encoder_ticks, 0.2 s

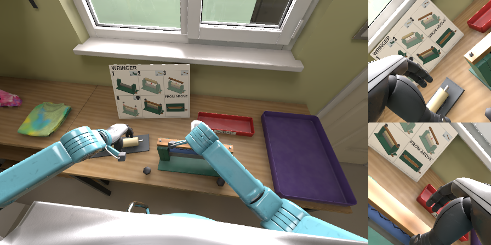R joints 20 1 -48 98 -14 -84 49, 424 -3 931, 0 0 -100, 100 -1 0, 60, tips 15 9 125, 21 85 125, 4 84 125. L joints 1 51 -30 130 14 -70 51, 363 256 957, 0 0 -100, -100 1 0, 71, tips 15 -3 124, 21 -89 126, 4 -90 126. Torso joints 448. Base. Head 6 54. Camera 102 8 1495, 58 6 -81, 11 -99 0
2275,2063,1498,3161,1890,1090,2600,60,15,9,125,21,85,125,4,84,125,2064,2631,1708,3526,2208,1247,2631,71,15,-3,124,21,-89,126,4,-90,126,448,0,0,2048,2117,2663

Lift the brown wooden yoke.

2272,2064,1498,3156,1889,1098,2602,59,15,11,125,21,82,125,4,82,125,2064,2631,1708,3526,2207,1247,2630,71,15,-3,124,21,-89,126,4,-90,126,448,0,0,2048,2116,2663
